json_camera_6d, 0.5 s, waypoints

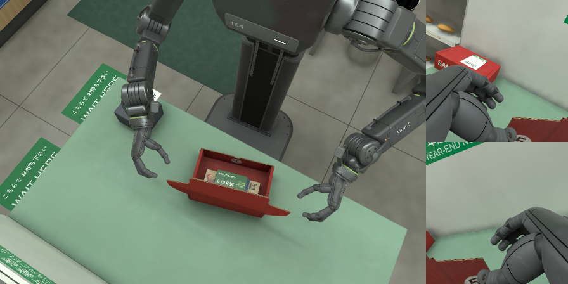R -143 68 900, 65 71 28, -65 71 -27, 36, tips 13 15 104, 18 64 106, 3 64 105, -11 64 102, -23 66 92. L 236 163 866, -85 34 40, -20 -92 35, 36, tips 13 -15 105, 18 -64 106, 4 -64 105, -10 -64 102, -23 -66 92. Base. Camera 1080, 1 -37 -93
{"right": {"position": [-0.143, 0.068, 0.900], "rotation": [0.391, 0.002, -0.920, -0.651, 0.708, -0.275], "gripper": 0.036, "thumb": [0.013, 0.015, 0.104], "index": [0.018, 0.064, 0.106], "middle": [0.003, 0.064, 0.105], "ring": [-0.011, 0.064, 0.102], "little": [-0.023, 0.066, 0.092]}, "left": {"position": [0.236, 0.163, 0.866], "rotation": [-0.486, -0.217, -0.847, -0.197, -0.917, 0.348], "gripper": 0.036, "thumb": [0.013, -0.015, 0.105], "index": [0.018, -0.064, 0.106], "middle": [0.004, -0.064, 0.105], "ring": [-0.010, -0.064, 0.102], "little": [-0.023, -0.066, 0.092]}, "base": [0.000, 0.000, 0.000]}

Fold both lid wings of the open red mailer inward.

{"right": {"position": [-0.107, 0.106, 0.915], "rotation": [0.395, 0.012, -0.919, -0.657, 0.702, -0.273], "gripper": 0.025, "thumb": [0.013, 0.020, 0.104], "index": [0.018, 0.058, 0.106], "middle": [0.003, 0.059, 0.105], "ring": [-0.011, 0.059, 0.102], "little": [-0.023, 0.062, 0.092]}, "left": {"position": [0.192, 0.182, 0.888], "rotation": [-0.485, -0.217, -0.847, -0.197, -0.917, 0.348], "gripper": 0.025, "thumb": [0.013, -0.020, 0.105], "index": [0.018, -0.058, 0.106], "middle": [0.004, -0.059, 0.105], "ring": [-0.010, -0.059, 0.102], "little": [-0.023, -0.061, 0.092]}, "base": [0.000, 0.000, 0.000]}
